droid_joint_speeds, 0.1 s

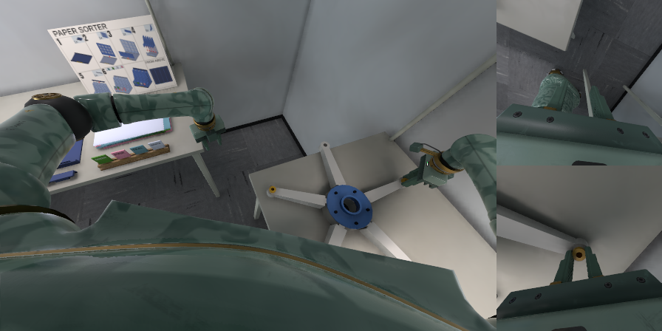R joints 35 49 -26 61 85 -99 -45, 459 -526 43, 0 0 -100, 93 -37 0, 22. L joints 68 42 -89 93 94 -88 -62, 461 221 68, 0 -1 -100, 63 -78 1, 42. Torso joints 379. Base. Camera 114 12 616, 45 9 -89, 19 -98 0

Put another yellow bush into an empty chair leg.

[-0.03, 0.04, 0.02, 0.07, 0.04, 0.00, 0.03, 0.62, 0.00, 0.01, 0.00, 0.01, 0.00, 0.00, 0.00, 0.62, 0.000, 0.000, 0.000, 0.00]
